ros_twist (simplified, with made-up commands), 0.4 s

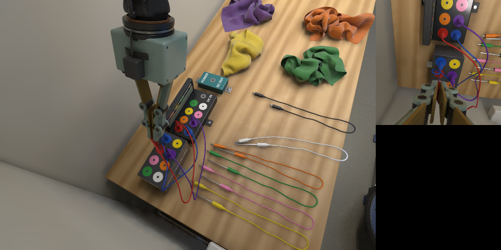R 1070 315 168, -1 41 -91, -100 0 1, 4. Base. Camera 825 453 615, 34 -36 -87, -87 -47 -14

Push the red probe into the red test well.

twist: {linear: {x: 0.001, y: 0.000, z: -0.084}, angular: {x: 0.00, y: 0.00, z: 0.00}}
gripper: {position: 0.000}
cmd_vel: {linear: {x: 0.000, y: 0.000}, angular: {z: 0.000}}
